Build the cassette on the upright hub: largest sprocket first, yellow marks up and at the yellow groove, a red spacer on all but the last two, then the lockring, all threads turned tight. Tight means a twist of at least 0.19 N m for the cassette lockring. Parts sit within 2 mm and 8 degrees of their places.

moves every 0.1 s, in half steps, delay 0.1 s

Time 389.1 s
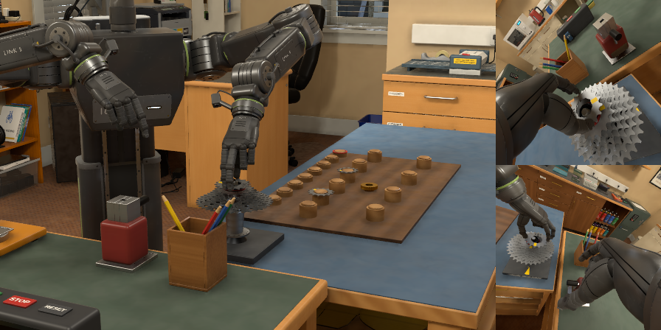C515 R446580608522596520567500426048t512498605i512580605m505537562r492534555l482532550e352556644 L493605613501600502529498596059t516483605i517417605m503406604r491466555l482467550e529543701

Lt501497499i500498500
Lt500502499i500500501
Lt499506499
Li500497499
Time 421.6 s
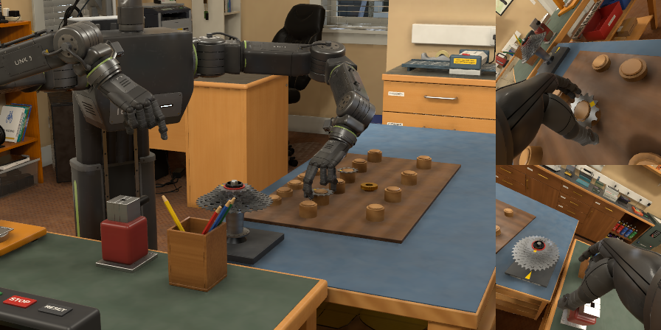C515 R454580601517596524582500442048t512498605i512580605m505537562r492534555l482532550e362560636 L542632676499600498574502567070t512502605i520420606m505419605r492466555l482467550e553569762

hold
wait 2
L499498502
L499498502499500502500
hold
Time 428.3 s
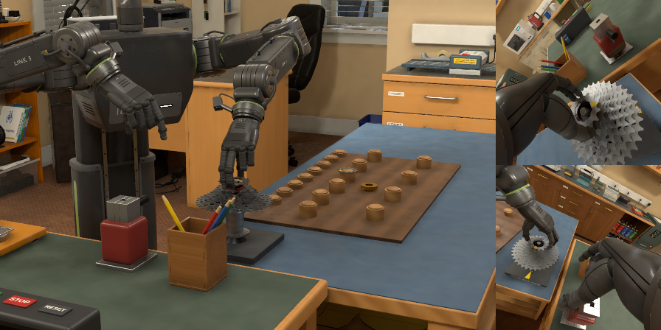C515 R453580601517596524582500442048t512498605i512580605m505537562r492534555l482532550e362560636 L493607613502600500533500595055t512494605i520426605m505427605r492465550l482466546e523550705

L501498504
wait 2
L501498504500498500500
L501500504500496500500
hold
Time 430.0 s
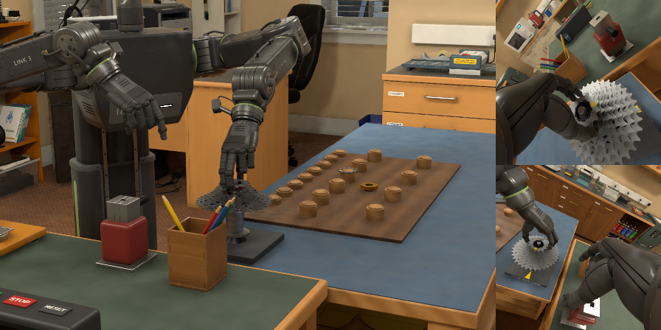C515 R453580601517596524582500442048t512498605i512580605m505537562r492534555l482532550e362560636 L493608613502600500531500595055t512495605i520426605m505427605r492465550l482466546e523549705

L501500502
L501502502
hold
hold
Lt500496500i499502500m500502500
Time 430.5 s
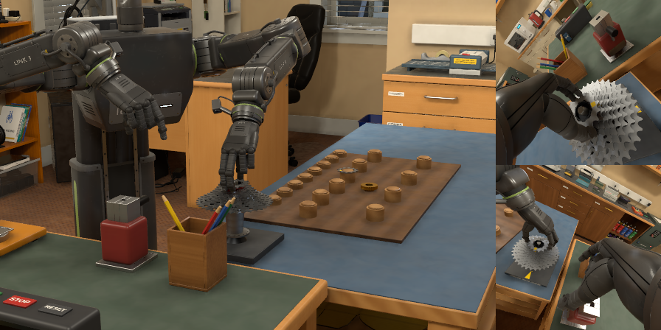C515 R453580601517596524582500442048t512498605i512580605m505537562r492534555l482532550e362560636 L493608613502600500531500595055t512495605i520426605m505427605r492465550l482466546e523550705

Lt500499500i500501500m500501500
Lt500501500i500499500m500499500
L501498504t500501500i500498500m500498500
L501486504t500502500i500497500m500497500
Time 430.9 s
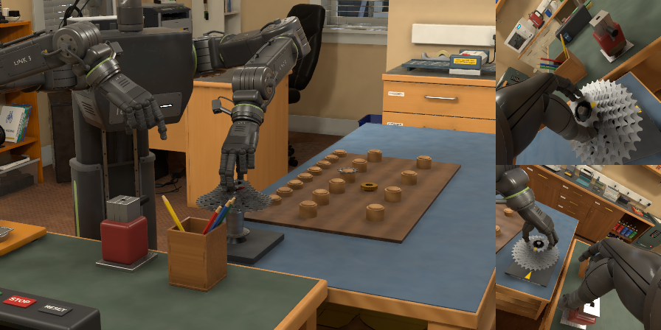C515 R453580601517596524582500442048t512498605i512580605m505537562r492534555l482532550e362560636 L493608613502600499531500595057t512496604i520426605m505427605r492465550l482466546e523550705

L501470504t500502500i500497500m500497500
L501450504t500506500i500495500m500494500r500500501l500500501e495478503
L499440504r500501502l500501502e493474502
L499450504i500497500m500496501r500501504e493478502
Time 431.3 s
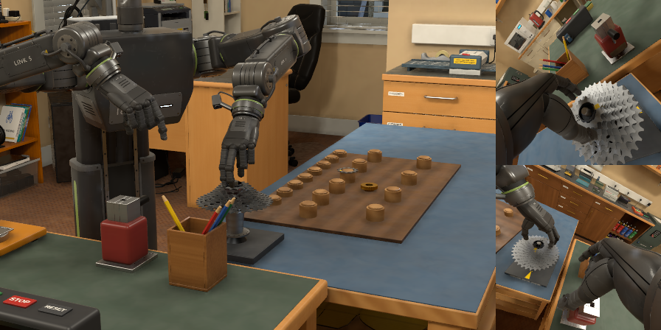C515 R453580601517596524582500442048t512498605i512580605m505537562r492534555l482532550e362560636 L494604613502600500531500595063t512498605i520422605m505423605r492465550l482466546e523548706

Lr500501504l500501502
L501486502r500501502
Lr500500502l500500501
Ll501500501
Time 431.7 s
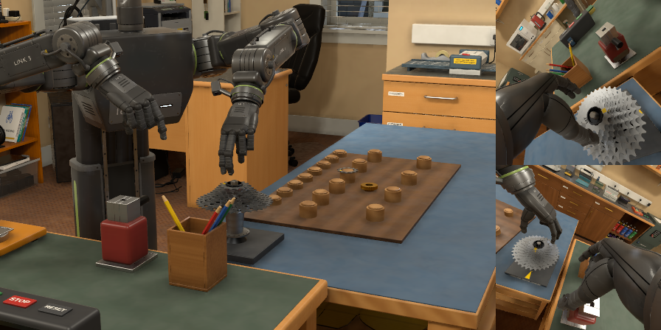C515 R453580601517596524582500442048t512498605i512580605m505537562r492534555l482532550e362560636 L493599613502600500531500595071t512502604i520419605m505419605r492466554l482467548e522545706

Ll501500501
L502498509t500497500i500503500m500502500
L517504529500496500500i500501500m500501500
L535510555499492502500t500492501i500504501m500504500r500500499l500500499
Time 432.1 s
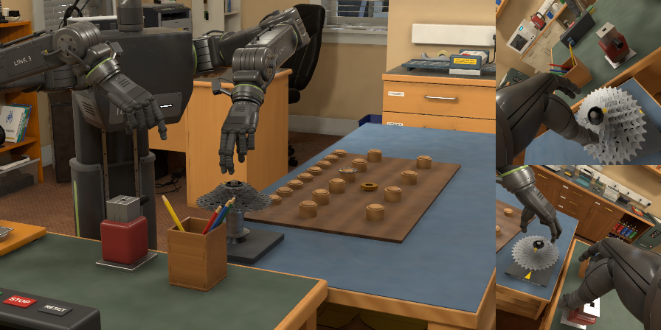C515 R453580601517596524582500442048t512498605i512580605m505537562r492534555l482532550e362560636 L494598614502600500531500595068t512501605i520421605m505420605r492466556l482467550e522545707

L552516583499486502500t500498500i500502500r499500500l500500501
L565520603499482502500t500495500i500503500r500500499l500499500e564472584
L570522615499480502500t500501500i500499500r500500501l500500501e563470594
L571524619499480502500t500498500i499500500m500502500r501500500e559472601
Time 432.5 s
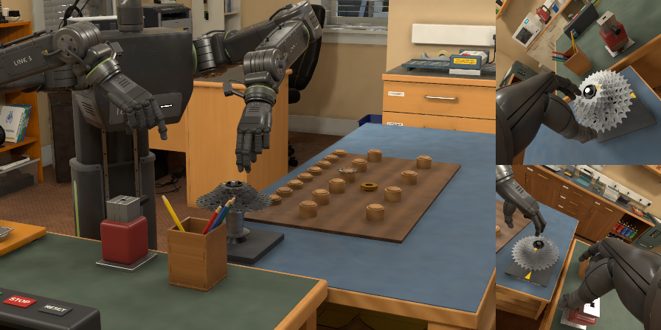C515 R453580601517596524582500442048t512498605i512580605m505537562r492534555l482532550e362560636 L502601625502600499524501597060t512496605i520424606m505423605r492466555l482467550e531541716

L573524621502480501500t500502500i500500499m500500499
L573526621502480501500i500501500m500500499e559504609
L575526622502480501500m500499500r499500500e560524616
L575526622501480502500e558544622
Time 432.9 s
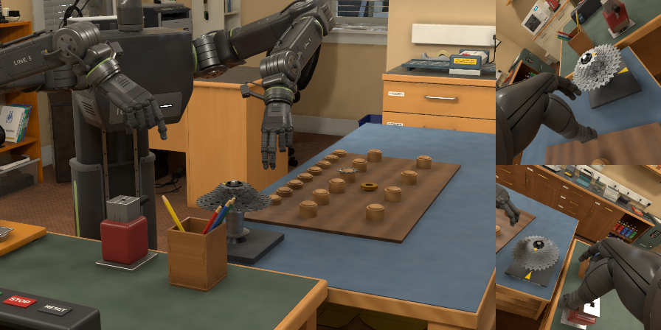C515 R453580601517595524582500442048t512498605i512580605m505537562r492534555l482532550e362560636 L515605646502600499511501599061t512497605i520423606m505423605r492466555l482467550e543539737

L575526622501480502500e552550630
L575526622502480501500e539550629
L573526621500478500500e530560633
L573526621500478500500e519566636
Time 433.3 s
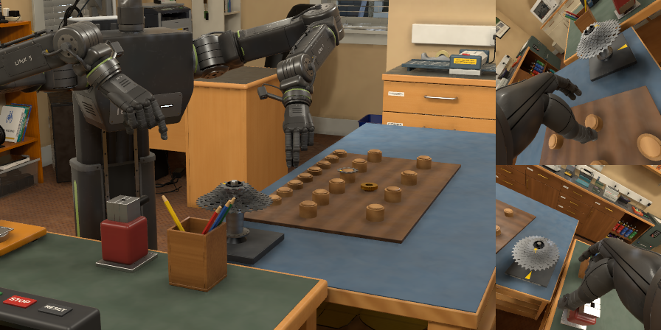C515 R454580601517596524582500442048t512498605i512580605m505537562r492534555l482532550e362560636 L527609665501600498500502600062t512497605i520423606m505423605r491466556l482467550e550547758

L575526622502478501500
L575526620502480501500
L575526620502480501500
L575526620502480501500
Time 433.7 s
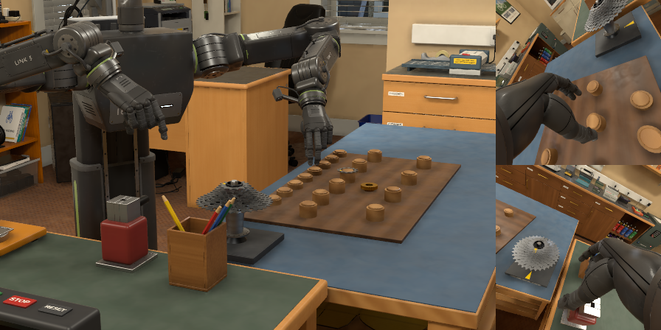C515 R454580602517596524582500442048t512498605i512580605m505537562r492534555l482532550e362560636 L538613681500600498490502599062t512497605i520423606m505423605r491466556l482467550e551555775

L575526622500480500500
L575526622500478500500
L573526619500478500500
L572526617502480499500
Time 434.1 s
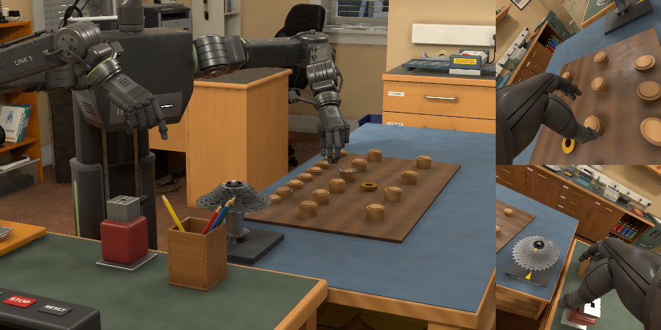C515 R454580602517596524582500442048t512498605i512580605m505537562r492534555l482532550e362560636 L550617700500600497479503598062t512497605i520423606m505423605r491466556l482467550e546565796

L566528607502482499500
L557528594502484501500
L543532572502488501500
L529532552502490501500
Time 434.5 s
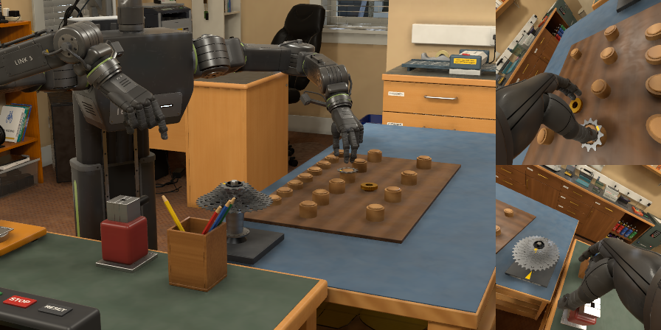C515 R454580602517596524582500442048t512498605i512580605m505537562r492534555l482532550e362560636 L560622716500600497470502595062t512497605i520423606m505423605r491466556l482467550e537573811

L517524529
hold
hold
L499500504
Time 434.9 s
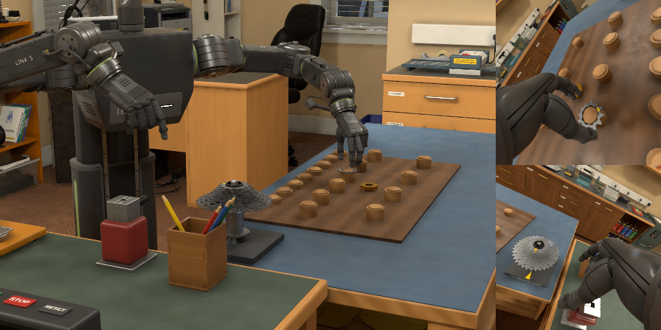C515 R454580602517596524582500442048t512498605i512580605m505537562r492534555l482532550e362560636 L563625721500600498466502594062t512497605i520423606m505423605r491466556l482467550e533575815

hold
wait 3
L496500499
hold
L496498499
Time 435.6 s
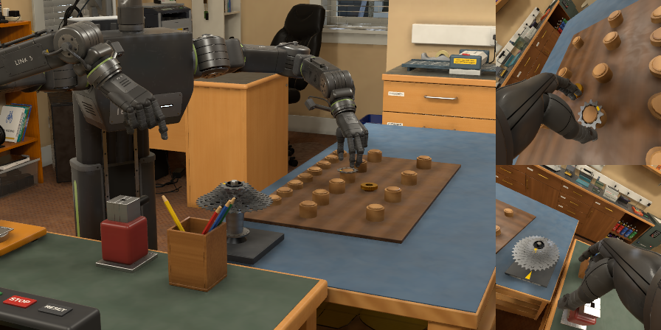C515 R454580602517596524582500442048t512498605i512580605m505537562r492534555l482532550e362560636 L563625721500600498466502594062t512497605i520423606m505423605r491466556l482467550e533575815

L498498499
hold
hold
L499512502
L499524502499502498500
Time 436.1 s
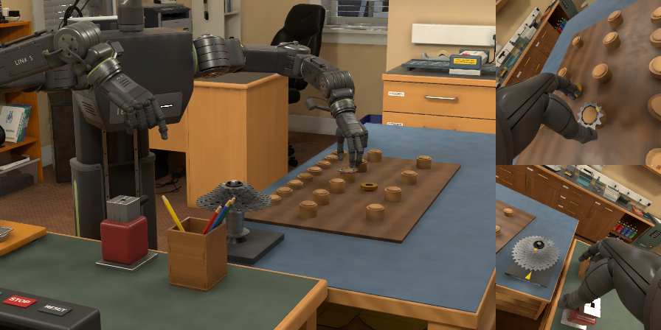C515 R454580602517596524582500442048t512498605i512580605m505537562r492534555l482532550e362560636 L563625720500600498466502594062t512497605i520423606m505423605r491466556l482467550e534575814

L499530502
L499528502
L498520501500500500500
hold
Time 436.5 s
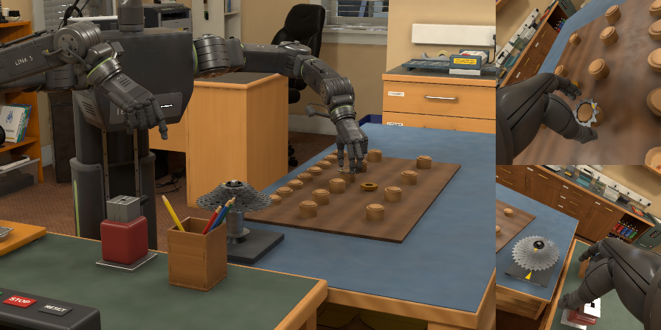C515 R454580602517596524582500442048t512498605i512580605m505537562r492534555l482532550e362560636 L563630721501600498467502594062t512497605i520423606m505423605r491466556l482467550e534575814

hold
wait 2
L500498500
hold
hold
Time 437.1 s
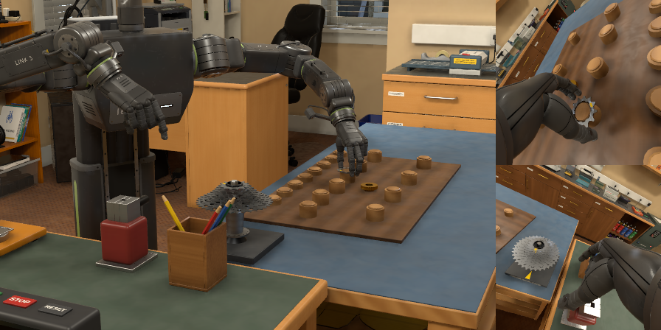C515 R454580602517596524582500442048t512498605i512580605m505537562r492534555l482532550e362560636 L563631720501600498467502594062t512497605i520423606m505423605r491466556l482467550e534574814

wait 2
Lt500496500i500504500m500506500
Lt500491500i500509500m500511500
Lt500490500i500510500
Lt500497500i500503500m500505500
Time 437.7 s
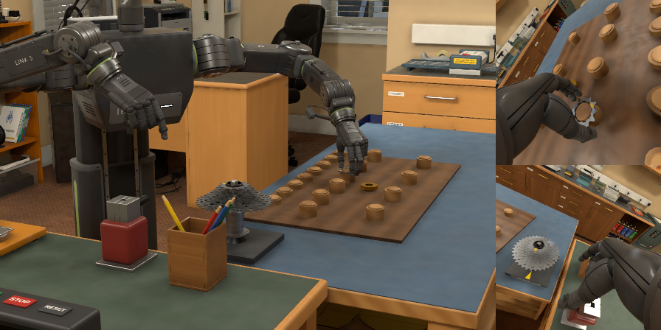C515 R454580602517596524582500442048t512498605i512580605m505537562r492534555l482532550e362560636 L563631720501600498467502594054t512494605i520427606m505428605r491466556l482467550e534574814

Lt500502500m500501500
Lt500498500i500500499m500502500r500500499l500500499
Lr500500498l500500498
Lt500496500
Li500501500r500500498l501500498
Lr500499498l500499498
Lm500502499
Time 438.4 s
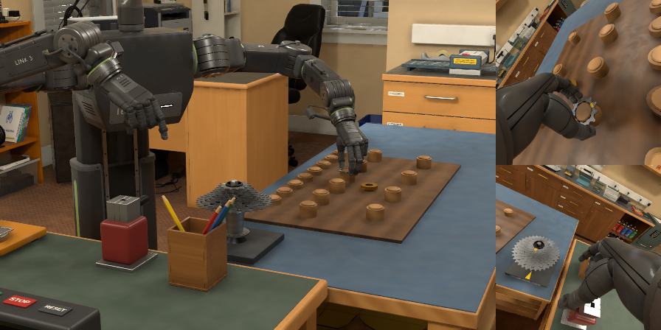C515 R454580602517596524582500442048t512498605i512580605m505537562r492534555l482532550e362560636 L563631720501600498467502594048t512492605i520431605m505432606r491466553l482467548e534574814

hold
hold
L498496501
L498492501
L498490501
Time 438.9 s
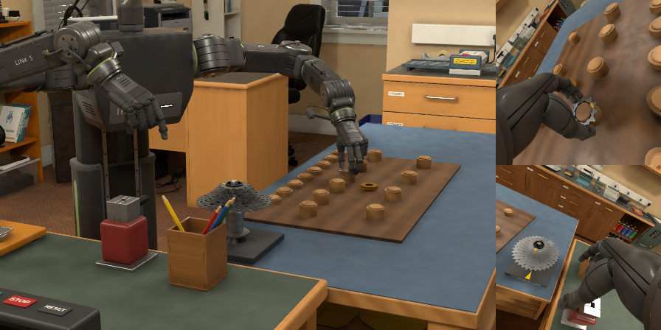C515 R454580602517596524582500442048t512498605i512580605m505537562r492534555l482532550e362560636 L563631720501600498467502594048t512492605i520431605m505432605r491466552l482466547e534574814

L498484501
L498476499
L493466494
L481462472500504500500
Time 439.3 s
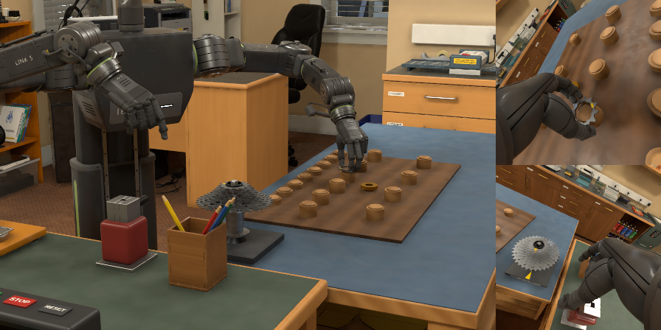C515 R454580602517596524582500442048t512498605i512580605m505537562r492534555l482532550e362560636 L563629720501600498467502594048t512492605i520431605m505432605r491466552l482466547e534574814

L463464446500510500500
L445466419500516500500
L434468399500520500500
L427468389500522500500
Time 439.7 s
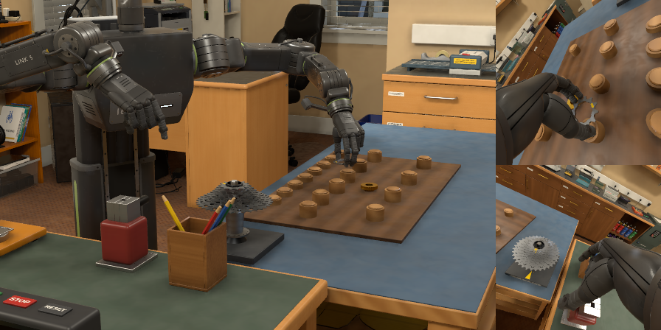C515 R454580602517596524582500442048t512498605i512580605m505537562r492534555l482532550e362560636 L557623711501600498472502596048t512492605i520431605m505432605r491466552l482466547e540570806

L421468385500522500500
L420468383498522499500e551444381
L418468382498522499500e545442373
L420468383498522499500e534438366
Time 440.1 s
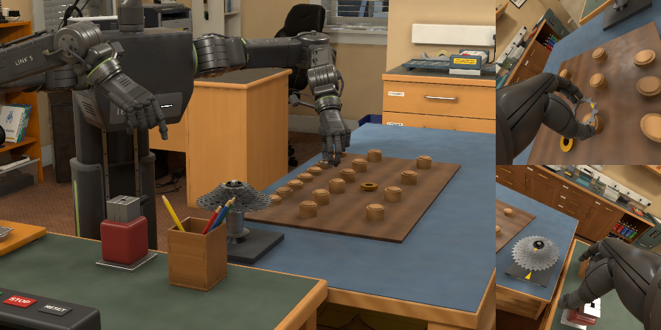C515 R454580601517596524582500442048t512498605i512580605m505537562r492534555l482532550e362560636 L547619695500600499482501598048t512492605i520431605m505432605r491466552l482466547e547565793

L420468383498522499500
L420468383498522499500
L420468383498522501500
L420468383499524502500
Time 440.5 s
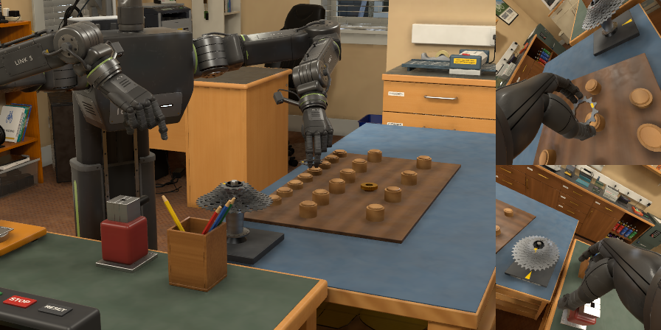C515 R454580601517596524582500442048t512498605i512580605m505537562r492534555l482532550e362560636 L535614677501600498494502600048t512492605i520431605m505432605r491466552l482466547e552555772

L421468381498524501500e482464360
L421468381498522499500e473466364
L421468381498522499500e464472366
L421466381498522499500e457482370
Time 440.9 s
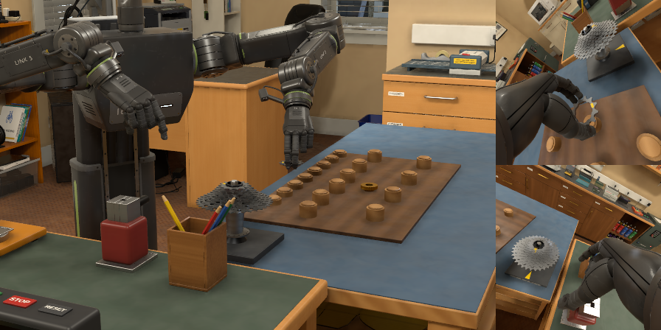C515 R454580601517596524582500442048t512498605i512580605m505537562r492534555l482532550e362560636 L522609658500600499507501600048t512492605i520431605m505432605r491466552l482466547e550549751

L422466381498522499500e451490377
L422468381498522501500e444500379
L422468383498522501500e437504383
L424468384498522501500
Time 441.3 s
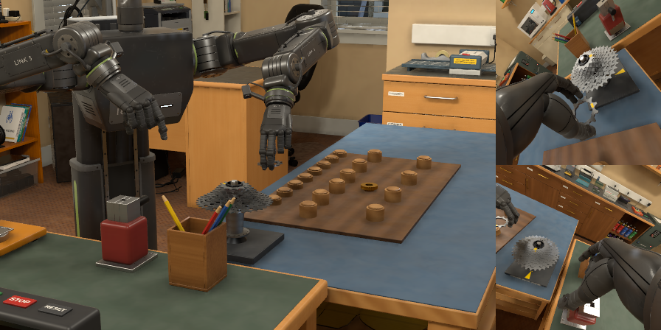C515 R453580601517596524582500442048t512498605i512580605m505537562r492534555l482532550e362560636 L510604639500600499519501598048t512492605i520431605m505432605r491466552l482466547e542547730

L427470389496522499500
L434482401496520499500
L444498416496516499500
L463518444
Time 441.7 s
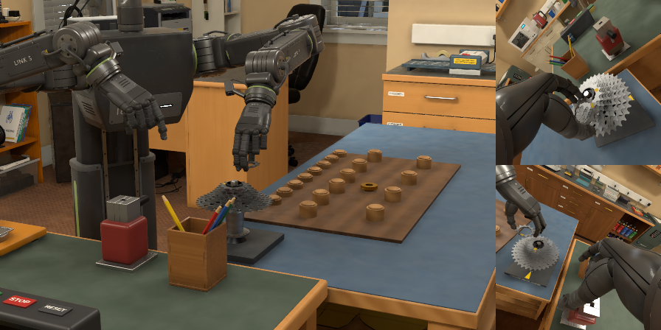C515 R453580601517596524582500442048t512498605i512580605m505537562r492534555l482532550e362560636 L498600620500600499531501595048t512492605i520431605m505432605r491466552l482466547e531549713

L481530470498506501500
L495526488
hold
hold
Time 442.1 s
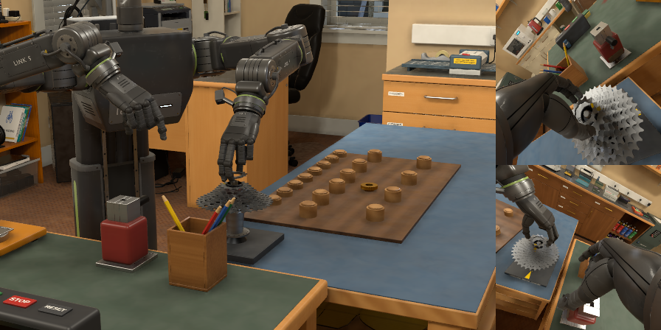C515 R453580601517596524582500442048t512498605i512580605m505537562r492534555l482532550e362560636 L493604613499600499536501593048t512492605i520431605m505432605r491466552l482466547e525554706

hold
hold
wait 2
L503500505
L504500507
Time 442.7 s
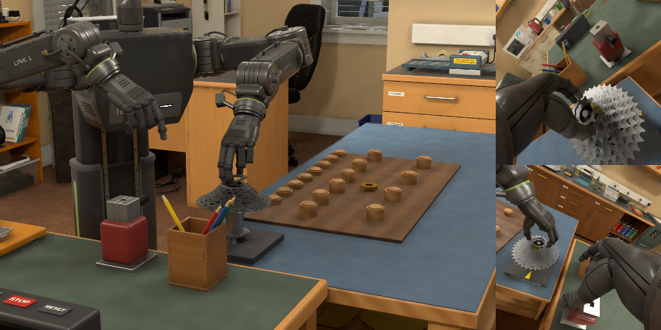C515 R453580601517596524582500442048t512498605i512580605m505537562r492534555l482532550e362560636 L493605613499600498536502593048t512492605i520431605m505432605r491466552l482466547e525554706

hold
hold
hold
hold
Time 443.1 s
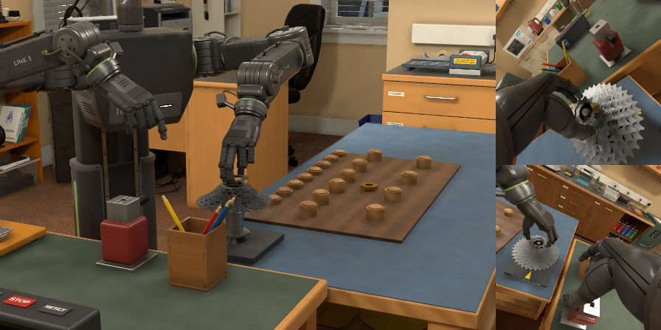C515 R453580601517596524582500442048t512498605i512580605m505537562r492534555l482532550e362560636 L494605613499600498536502593048t512492605i520431605m505432605r491466552l482466547e526554707

L501500502501500502500
L502500501502500507500
L499502502
L499504502
hold
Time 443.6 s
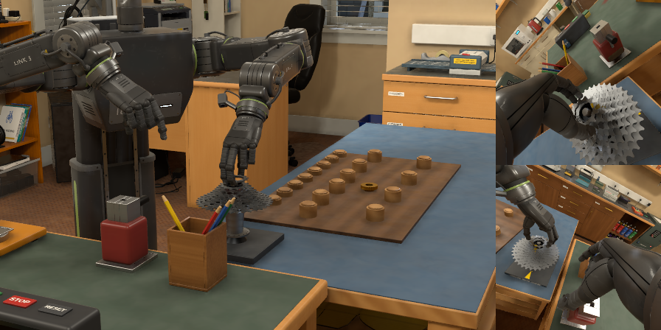C515 R453580601517596524582500442048t512498605i512580605m505537562r492534555l482532550e362560636 L494605613497600499536502593048t512492605i520431605m505432605r491466552l482466547e526555706

hold
hold
L501500504
L501502504
hold
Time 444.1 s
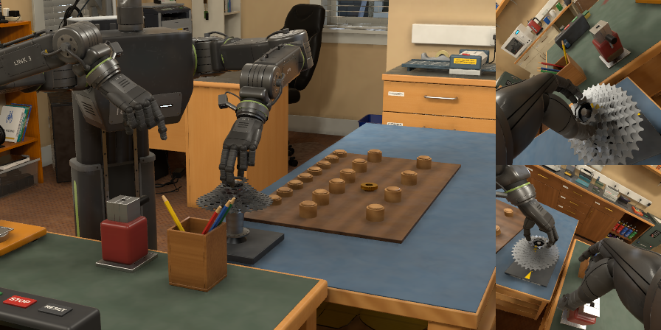C515 R453580601517596524582500442048t512498605i512580605m505537562r492534555l482532550e362560636 L493606613496600499536502593048t512492605i520431605m505432605r491466552l482466547e526556706

L499502502500502500500
L499502502
hold
L501500504
